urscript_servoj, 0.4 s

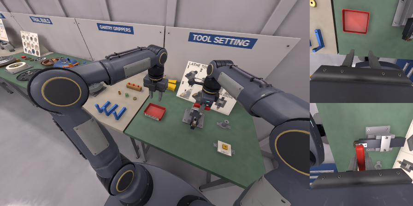R joints -45 34 -24 74 -6 83 113, 473 -40 210, -1 -1 -100, 100 4 -1, 17. L joints -10 11 8 88 -21 88 20, 420 200 241, 0 0 -100, 0 -100 0, 40. Torso joints 462. Base. Camera 46 34 627, 63 29 -72, 41 -91 0
servoj([-0.7907, 0.5915, -0.4136, 1.2927, -0.0971, 1.4522, 1.9722]) # right
rq_move(215) # right
servoj([-0.1739, 0.1969, 0.1344, 1.5313, -0.3595, 1.5304, 0.3453]) # left
rq_move(163) # left
set_torso([0.462])
set_base([0.000, 0.000, 0.0000])

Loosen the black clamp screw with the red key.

servoj([-0.8533, 0.6080, -0.5200, 1.3030, -0.0393, 1.4360, 2.4226]) # right
rq_move(255) # right
set_base([0.000, 0.000, -0.0001])
